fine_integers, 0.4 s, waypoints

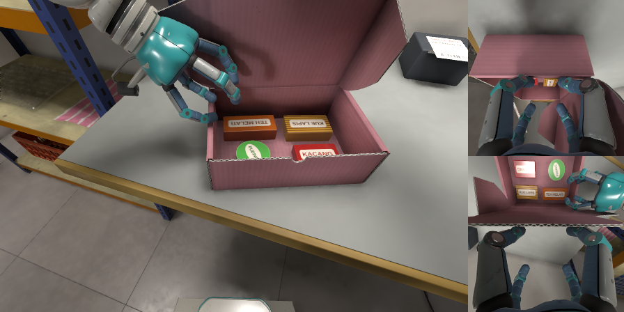R 503 -52 1082, 19 2 -98, 63 76 14, 86, tips 0 -49 123, 49 0 123, 0 50 123, -50 0 123. L 433 28 887, 6 -68 -74, 66 58 -48, 53, tips 0 33 123, 32 0 123, 0 -34 123, -34 0 123. Base. Head 1 51. Camera 150 1 1090, 63 2 -78, 2 -100 0
50267,-5244,108190,10164,27870,1216,8576,0,-4925,12311,4900,0,12338,0,4992,12349,-4993,0,12331,43349,2847,88653,9178,25057,-9429,5314,0,3277,12253,3211,0,12300,0,-3377,12284,-3350,0,12311,0,0,0,237,8894

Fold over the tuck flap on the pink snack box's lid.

45437,-5676,104901,10604,29221,277,8623,0,-4946,12311,5093,0,12338,0,5024,12349,-5024,0,12330,43303,2910,87555,9159,25103,-9465,6722,0,4777,12453,4721,0,12506,0,-3411,12291,-3448,0,12284,0,0,-6,236,8888
